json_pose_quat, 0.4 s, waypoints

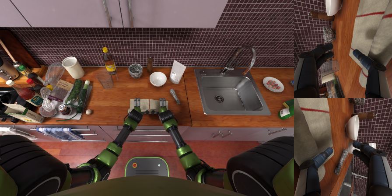R 554 -114 957, 92 0 -40, 40 0 92, 49, tips 0 -34 146, 12 32 147, -12 32 147. L 552 69 958, 91 0 -41, -41 0 -91, 49, tips 0 34 146, 12 -32 147, -12 -32 146. Base. Head 0 60. Camera 97 0 1829, 50 0 -87, 0 -100 0
{"right": {"position": [0.554, -0.114, 0.957], "rotation": [0.387, 0.591, 0.592, 0.389], "gripper": 0.049, "thumb": [0.000, -0.034, 0.146], "index": [0.012, 0.032, 0.147], "middle": [-0.012, 0.032, 0.147]}, "left": {"position": [0.552, 0.069, 0.958], "rotation": [0.384, -0.595, 0.592, -0.384], "gripper": 0.049, "thumb": [0.000, 0.034, 0.146], "index": [0.012, -0.032, 0.147], "middle": [-0.012, -0.032, 0.146]}, "base": [0.000, 0.000, 0.000], "head": [-0.001, 1.050]}

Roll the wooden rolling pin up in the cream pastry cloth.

{"right": {"position": [0.576, -0.114, 0.956], "rotation": [0.389, 0.590, 0.590, 0.391], "gripper": 0.051, "thumb": [0.000, -0.036, 0.146]}, "left": {"position": [0.574, 0.070, 0.957], "rotation": [0.386, -0.595, 0.590, -0.386], "gripper": 0.053, "thumb": [0.000, 0.039, 0.145], "index": [0.012, -0.033, 0.147], "middle": [-0.012, -0.032, 0.147]}, "head": [0.001, 1.049]}
